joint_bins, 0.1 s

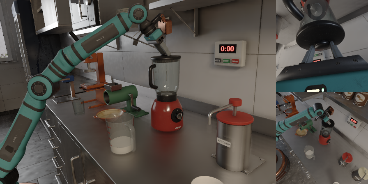R joints 33 28 34 10 83 -16, 850 -460 383, 56 -15 -81, 26 97 0, 51. Camera 185 -1214 451, 53 81 -25, 83 -56 -6

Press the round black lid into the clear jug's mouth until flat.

128 128 128 128 128 128 95
